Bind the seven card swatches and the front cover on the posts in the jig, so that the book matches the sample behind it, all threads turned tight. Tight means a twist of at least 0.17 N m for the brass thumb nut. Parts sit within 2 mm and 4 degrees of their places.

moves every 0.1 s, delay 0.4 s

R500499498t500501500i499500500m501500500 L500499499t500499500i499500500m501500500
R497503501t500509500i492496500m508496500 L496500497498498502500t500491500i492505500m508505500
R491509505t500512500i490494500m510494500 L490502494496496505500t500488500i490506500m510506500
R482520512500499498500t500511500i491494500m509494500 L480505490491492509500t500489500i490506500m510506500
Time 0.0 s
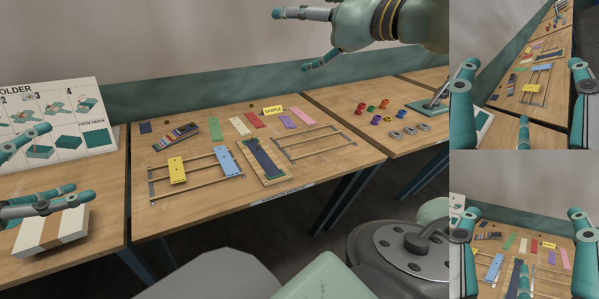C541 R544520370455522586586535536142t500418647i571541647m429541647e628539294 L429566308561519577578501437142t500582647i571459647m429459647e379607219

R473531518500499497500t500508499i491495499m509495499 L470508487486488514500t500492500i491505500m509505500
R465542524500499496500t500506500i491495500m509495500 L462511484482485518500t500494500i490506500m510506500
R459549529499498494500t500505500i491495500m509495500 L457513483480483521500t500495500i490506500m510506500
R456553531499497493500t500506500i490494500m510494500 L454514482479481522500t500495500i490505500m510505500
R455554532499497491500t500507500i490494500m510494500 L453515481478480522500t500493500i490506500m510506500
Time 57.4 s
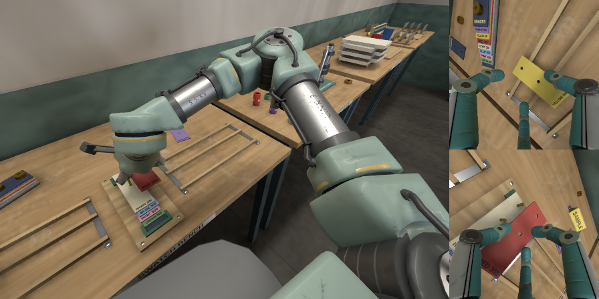C541 R441593338459579545542473587041t500469646i519511644m474519646e523529346 L372596278468587538594525524072t500544646i538478646m462478647e363537192

R498503497 L502500500
R500502499 L502507500
R501502499 L501516501
R501502499 L501524501
R501502500 L501526500
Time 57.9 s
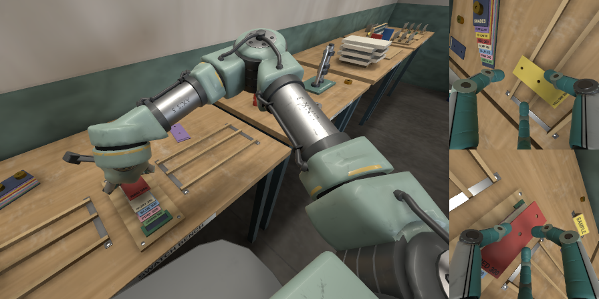C541 R436595333459579545542473586041t500469646i519511644m474519646e517530344 L372596278468587538594525524072t500544646i538478646m462478647e364537192

R501503500 L501522499
R502503500 L502515499t500496500i497502500m504502500
R502504500 L502508499t500488500i490506500m510506500
R502504499 L502503499m510506500
R501506499 L502501499t500489500i490506500m510506500
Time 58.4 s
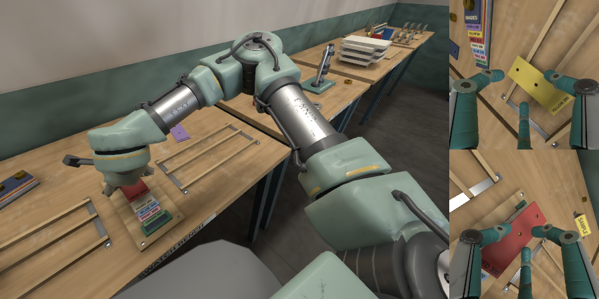C541 R436596333459579545542473587041t500469646i519511644m474519646e516530344 L372603279468587538594525524072t500544646i538478646m462478647e363540193

R501508499 L502500498t500498500i498501500m504502499
R501510500 L502500498t500495499i494503498m508506497
R501510500i501500500m506493497 L502501498499500500500t500493498i492505497m511508496
R501508500t500502499i504502501m503495498 L503501498
Rt500496500i511506503m496499500 L503501497i495503499
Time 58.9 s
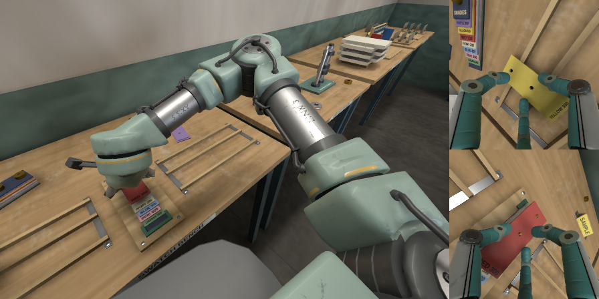C541 R436599333459579545542473586041t500469646i519511644m474519646e516532345 L372607279468587538594525524049t500532646i528484646m472482647e362542193

Rt500491501i515509503m491501501
R501499500t500491501i513508502m490502501
Rt500492500m491502500
R500498501t500497500m496501500
R500496501m499500500 L502498499
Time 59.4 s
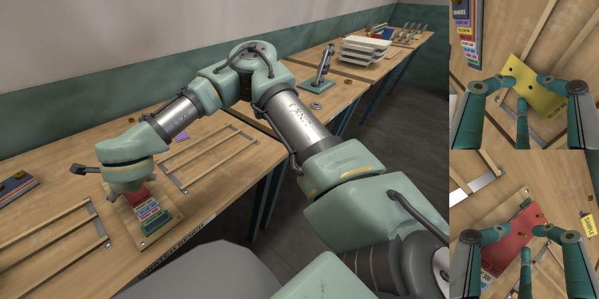C541 R436602333459579545542473587047t500467646i525514645m473518646e515534345 L372607278468587538594525524041t500531646i520489644m474480647e362542193

R500494501t500501500m501500500 L502494498
R501486501 L502490499
R502479505t500498500i503501500m498502500 L502486500
R507475520500501500500 L503478501
R511477537500502500500 L507471504
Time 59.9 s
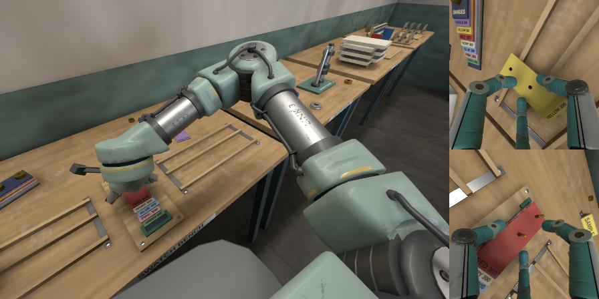C541 R436602334459579545542473587067t500458647i535521647m464520647e515534345 L372607278468587538594524524041t500531646i519489644m475480647e363541193

R516484554501503500500 L519469515500499500500
R519492564501504500500 L534473529500498500500e503473548
R520497570501504499500 L546481540500498499500e506471567
R521499571501504499500 L553487545500497499500
R521499571502504499500 L556491547
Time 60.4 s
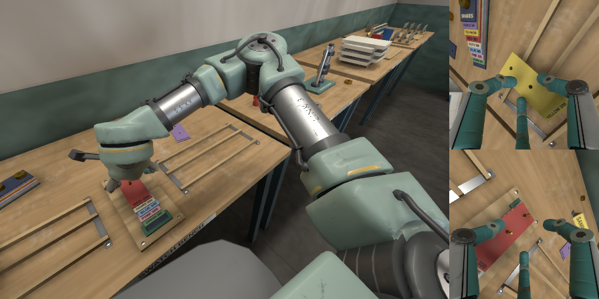C541 R437595341460579545543473586071t500457647i538521647m462522647e523530347 L373600279468587538594525524041t500532646i519489644m476480646e363537195

R521499571502504500500 L557493547501498499500
R520500571502504500500 L557493547501498498500
R520502571502504500500 L558494547501498498500
R519506568502504500500 L557494547501497498500
R518510563502504500500 L557495547
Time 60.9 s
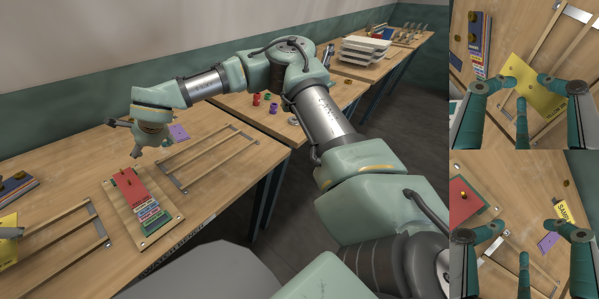C541 R445594369463579549548471583071t500456647i538522647m462522647e536534349 L391594294467587536593524527041t500532646i519489644m476480646e368527224

R515511551 L555498546501498499500
R512510537501503500500 L552501543501498499500
R507506521 L543503535
R504503509501501500500 L532504525501499499500
R501500502 L518502514
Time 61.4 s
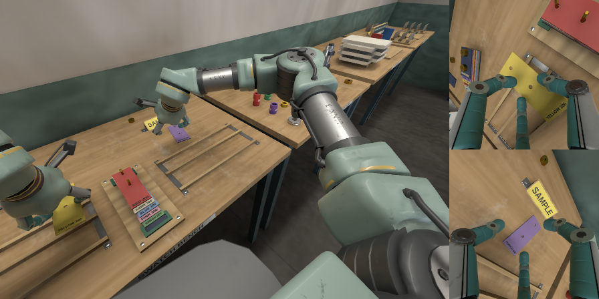C541 R452596396466578552552469580071t500456647i538522647m462522647e540540351 L414592314468588536593522530041t500532646i519489644m476480646e382524252

hold
hold
L501499499
hold
hold
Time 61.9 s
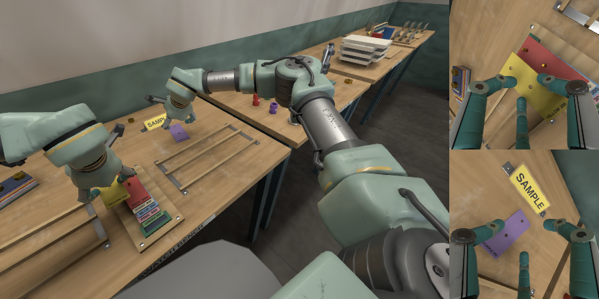C541 R454599404467578553553469579071t500456647i538522647m462522647e540542351 L428594326468588536592521532041t500532646i519489644m476480646e392525265

L500499499
R499498498
R498498498
hold
R499498498
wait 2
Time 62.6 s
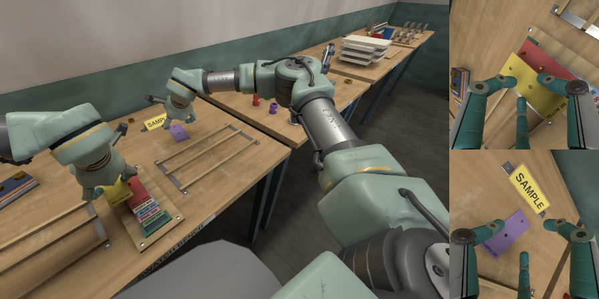C541 R454599404467578553553469579071t500456647i538522647m462522647e540542351 L429594326468588536593520532041t500532646i519489644m476480646e392525265

L506500507500499500500
L511501515501498500500
L514503519501497500500
R501500499 L513505518502497500500
R501507500 L509505512
R501515501
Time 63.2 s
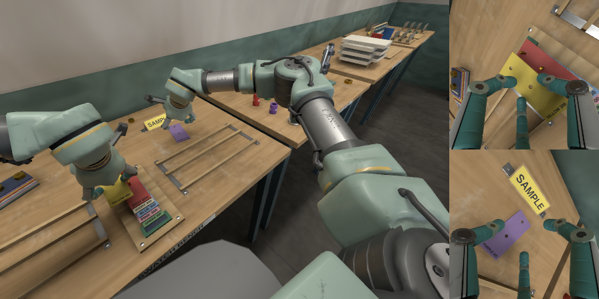C541 R454599404467578553553469579071t500456647i538522647m462522647e540542351 L429594327468588536592520532041t500532646i519489644m476480646e394525267

R501523501 L502502501
R500525500501500500500 L500502500
R500522499 L500502499
R500515499t500505500i496498500m504498500 L500502499
R500508498t500512500i489494500m510494500 L500503498
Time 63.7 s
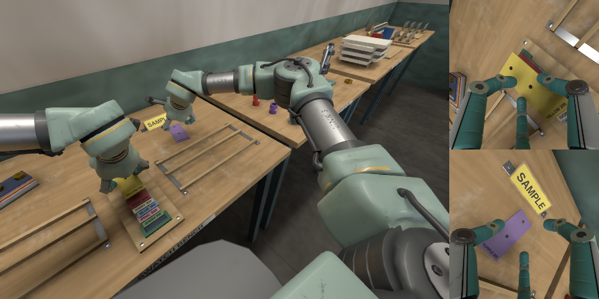C541 R454602404467578553554469578071t500456647i538522647m462522647e540544351 L433596333467587536591520535041t500532646i519489644m476480646e398527271

Rt500512500m510494500 L500503498
R501501497i490494500m510494500 L500504498
R501500497t500506500i495497500m504497500 L499504499
R501501497t500502499i499499499m502498499 L499505499
R501501497t500505498i496498498m506496497 L500506499
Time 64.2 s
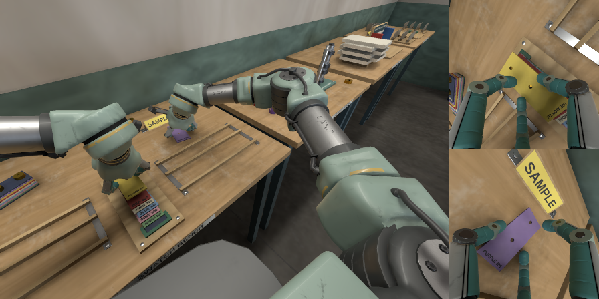C541 R454610405467577554554468578058t500464647i532518647m468519647e539548351 L433597333467587537591520535041t500532646i519489644m476480646e398528272

R502502497t500508497i492496497m510492496 L500507499
L500507499m507508497
L500506499t500497499i504497501m503506498
Lt500504500i511493503m495501500
Lt500508500i515491503m490498500
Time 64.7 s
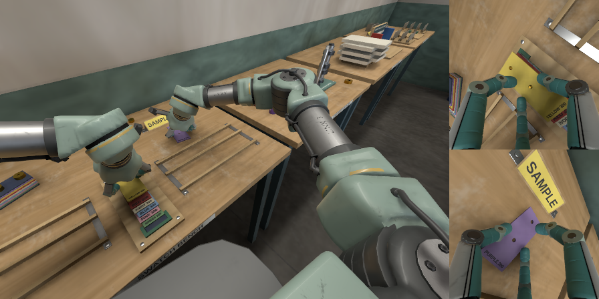C541 R454610404467577554554468578046t500470646i524514645m472519647e540548351 L433600334467587537591520536040t500532647i519489644m476480646e398530272

R501500498 L499500499t500509500i513493502m488497501
R501497498 L499499499m491498500
R501494498 L498498500t500503500m496500500
R500490498 L499496500
R499485498 L499493500
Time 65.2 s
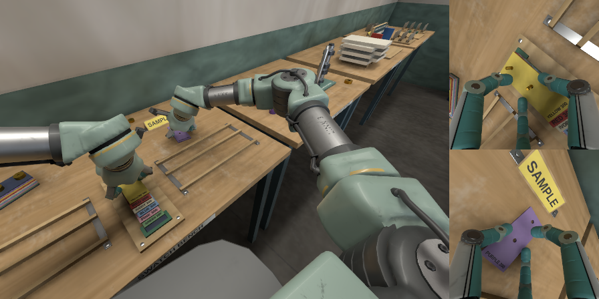C541 R455610404467577554554468578041t500470646i518511644m472520647e540549351 L433602334467587537591520535051t500535646i528484646m472481646e398531273

R499478498 L498487498t500499500
R499471495500499500500 L495480495t500502500i503498500m498499500
R497465483 L484475484501502499500
R495463467499497500500 L472473473503503498500
R491470451499496500500 L460473462504504497500
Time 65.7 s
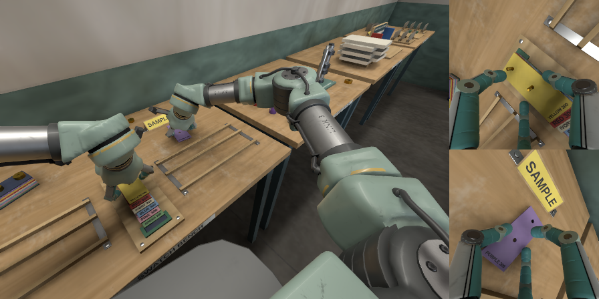C541 R455608404467578554554468578040t500470646i518511644m473520647e540546351 L433601334467587537591520535066t500542646i535480647m464479646e398530272

R489480439499496500500 L454474456504504497500t500501500
R489488433499496500500 L451475453504504496500
R489492431498496501500 L451475453504504496500
R489492431498496501500 L450476453505504496500
R489493431498496501500 L450477453505504497500
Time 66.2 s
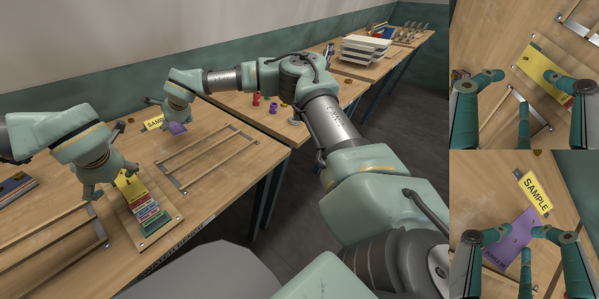C541 R453595393465578552551469580040t500470646i518511644m473520647e542538350 L424592326470586540593517533071t500543646i538478647m463479646e385524257

R489494431498496500500 L451482453504504497500
R489496431498496500500 L454488456504504497500
R489498434498496500500 L463495464503503497500
R490501439499496500500 L472499473503502498500
R493503450499497500500 L484500484
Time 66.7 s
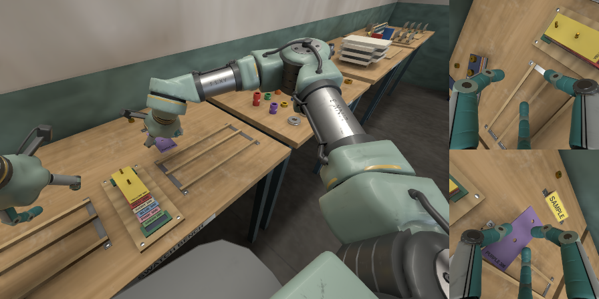C541 R449592369462578549547471583040t500470646i518511644m473520647e540533349 L406583310476585547595510529071t500544646i538478647m463478646e371524232

R496504463499497500500 L493500492
R498502478
hold
R501500496
hold
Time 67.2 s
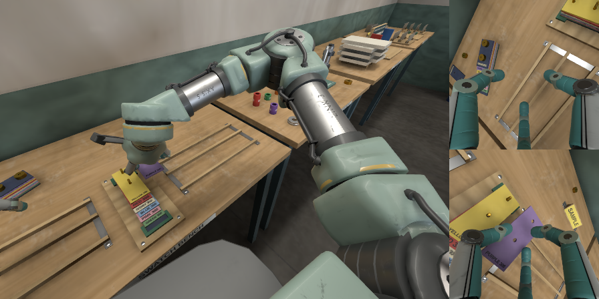C541 R444593342459579545542472586040t500470646i518511644m473520647e528529347 L391581296482584552597506525071t500544646i538478647m463478646e364532206

hold
hold
hold
hold
R502499501 L503498501
hold
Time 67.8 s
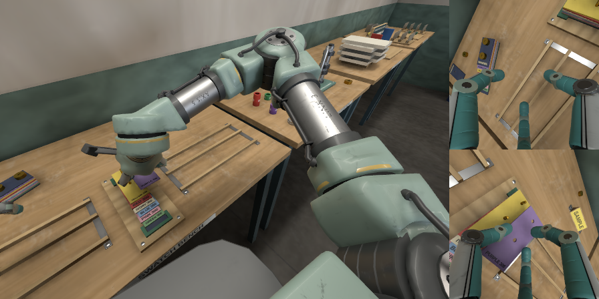C541 R443593338459580544541473587040t500470646i518511644m473520647e526529347 L391581296482584552597506525071t500544646i538478647m463478646e364532206

R502499501
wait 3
R495499498
R489499496
R480500493
R475501492501500500500
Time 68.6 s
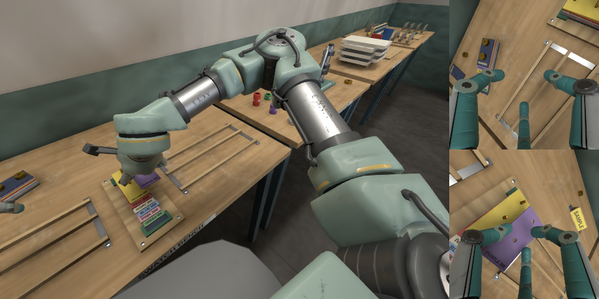C541 R443594338459580544541473587040t500470646i518511644m473520647e527529347 L391581296482584552597506525071t500544646i538478647m463478646e364531207

R477502493
R483503495
R491503497
R497503498
R500502499
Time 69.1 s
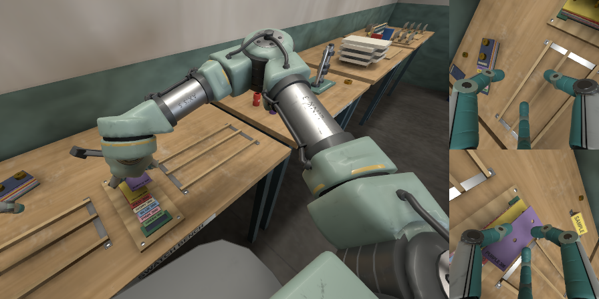C541 R436594336459580545541473587040t500470646i518511644m473520647e519530345 L391581296482584552597506525071t500544646i538478647m463478646e364531207

R501502499
R501502500
R501503500
R502503500
R502503499
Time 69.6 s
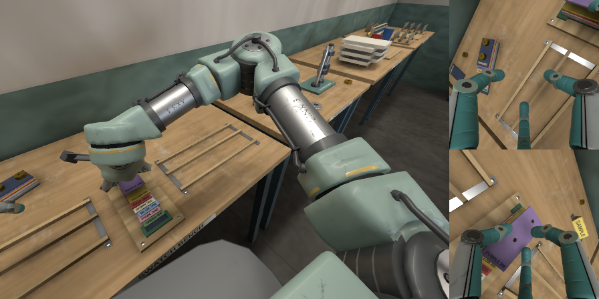C541 R433596336459579545541472587040t500470646i518511644m473520647e516531344 L391581296482584552597506525071t500544646i538478647m463478646e364531207

R502503499
R501504499
R501506500
R501507500i501500500m508491497
R501506500t500503499i504502501m504494498
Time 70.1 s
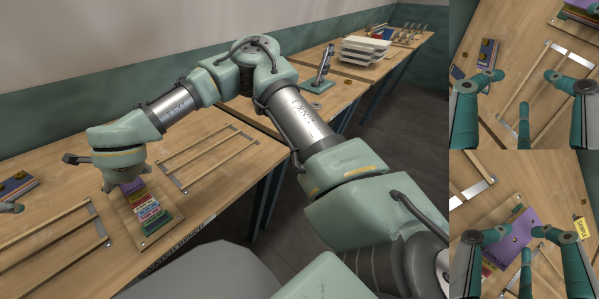C541 R434598336459579545541472587040t500470646i518511644m473520647e516532345 L391581296482584552597506525071t500544646i538478647m463478646e364531207

R501504499t500495500i512507503m497498500
R501502500t500490500i516509503m492501500
Rt500490500i514508502m491501500
R501499501m492502500
R501498501m496501500
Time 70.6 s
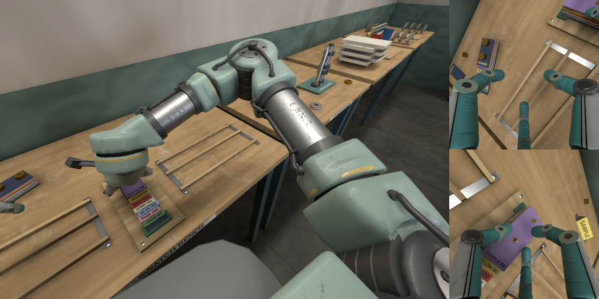C541 R433600336459579545541472587044t500468646i522513645m473519646e515534345 L391581296482584552597506525071t500544646i538478647m463478646e364531207

R501496501m499500500
R501494501
R502487501
R507479501t500497500i503501500m498501500
R521471504498499501500
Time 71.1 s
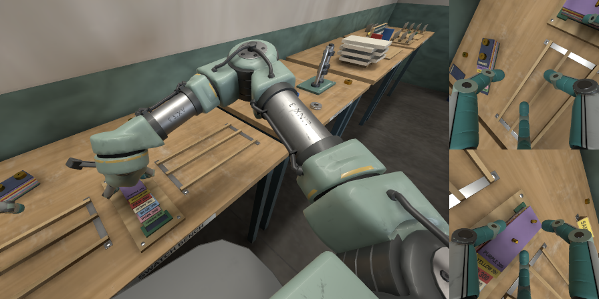C541 R433600336459579545541472587066t500459646i535520647m464521646e515534345 L391581296482584552597506525071t500544646i538478647m463478646e364531207

R538467507496497501500t500498500i502501500
R553466510493496501500i501501500
R561467512492496501500m499501500
R563470513492496501500
R560475512493496501500
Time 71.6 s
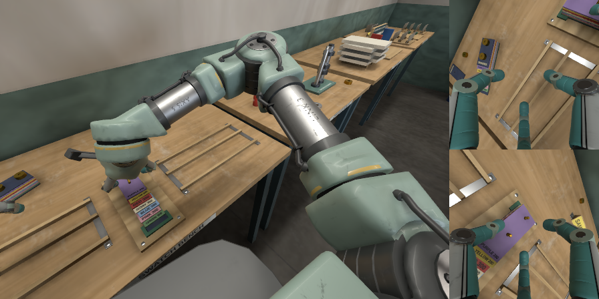C541 R438593337458580543541474588071t500456646i538521647m463521646e523529346 L391581296482584552597506525071t500544646i538478647m463478646e364531207

R551483510494496501500
R539491507
R524497504497499501500
hold
R504499500499500500500
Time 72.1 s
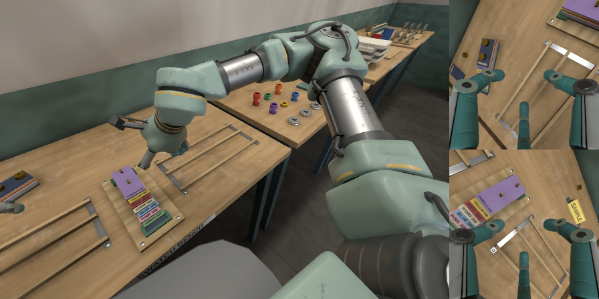C541 R461582342454583532536484592072t500456646i538522647m462522646e554527348 L391581296482584552597506525071t500544646i538478647m463478646e364531207

hold
hold
hold
B500501498
B499503491
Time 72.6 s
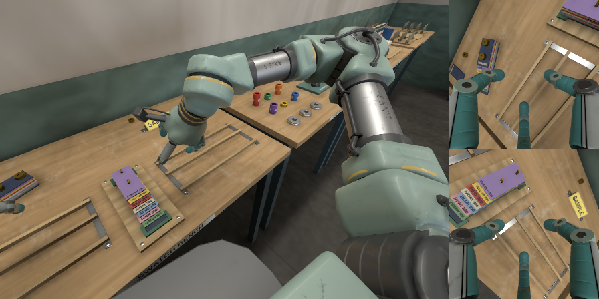C541 R467581343454584529535487593072t500456646i538522647m462522646e561529347 L391581296482584552597506525071t500544646i538478647m463478646e364531207

B497507480
B496511469
B495514459
B494517451
B493520442
B492523435
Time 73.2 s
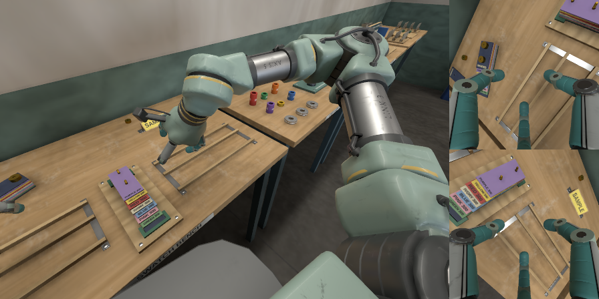C541 R467581343454584529535487593072t500456646i538522647m462522646e561529346 L391581296481584552597506525071t500544646i538478647m463478646e364531206

B492525429
B492527425
B491528422
R500499500 B491528420
B491528420
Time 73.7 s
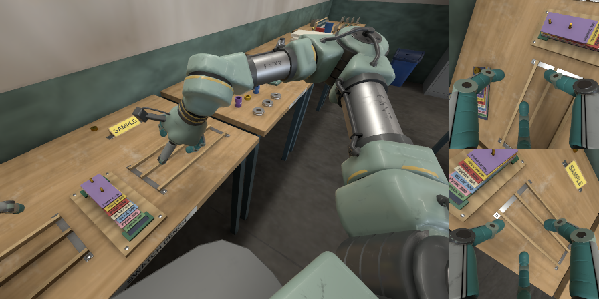C541 R467581343454584529535487593072t500456646i538522647m462522646e564529344 L391581296481584552597506525071t500544646i538478647m463478646e362531209

B492528421
B492527424
B492525428
B492523433
B493521439
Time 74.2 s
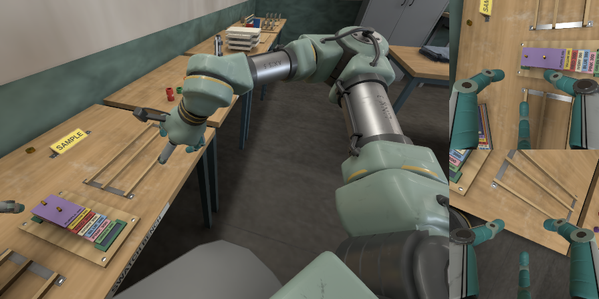C541 R467581343454584529535487593072t500456646i538522647m462522646e564529344 L391581296481584552597506525071t500544646i538478647m463478646e362531210

B494518447
B495515457
B496512467
B497508476
B498504486
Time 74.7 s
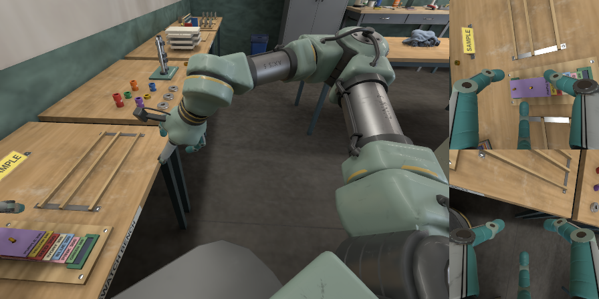C541 R467581343454584530535486593072t500456646i538522647m462522646e563529345 L391581296481584552597506525071t500544646i538478647m463478646e363531209

hold
hold
hold
hold
hold
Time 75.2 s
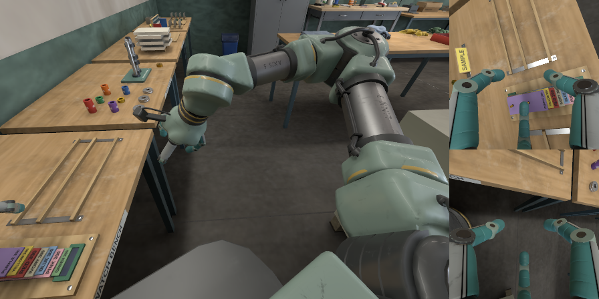C541 R467581343454584530535486593072t500456646i538522647m462522646e562529347 L391581296482584552597506525071t500544646i538478647m463478646e364531207

L495500491499498500500
L489501481499496500500
L478504466497493500500
L470505453496490500500
L462507442495488500500
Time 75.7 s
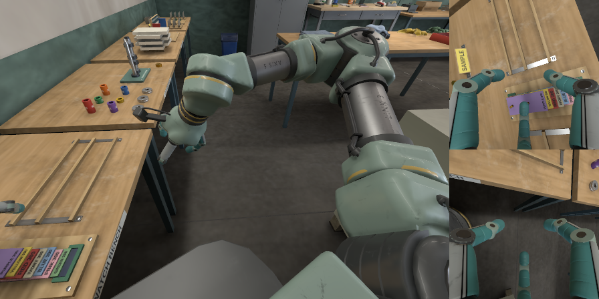C541 R467581343454584530535486593072t500456646i538522647m462522646e561529347 L391581296481584552597506525071t500544646i538478647m463478646e364531207

L458508436495486500500
L456509433495485500500
L456509432495485500500
L456509432495485500500
L456509431495484501500
